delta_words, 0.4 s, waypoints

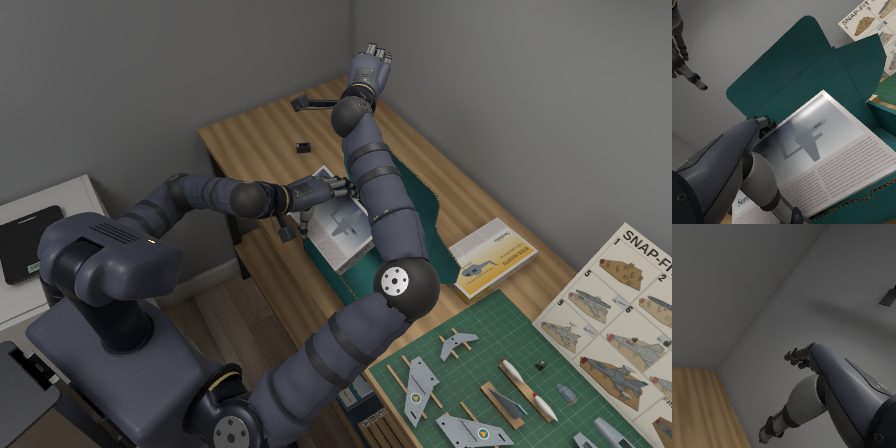R 54 605 892, 15 73 66, 16 -68 72, 96, tips 15 -12 123, 21 106 124, 4 106 125, -13 107 122, -28 104 102. L -19 834 727, 33 92 21, -78 39 -49, 96, tips 16 26 115, 21 -119 115, 4 -119 117, -13 -118 115, -28 -112 97. Base. Camera 1837, -1 76 64, 100 1 0

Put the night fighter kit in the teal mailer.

R up 1 tipaway 0 L right 66 down 11 near 37 tipnear 1 cw 1 tipleft 1t497487505i500511504m501507502r500507502l499499499 B499500500
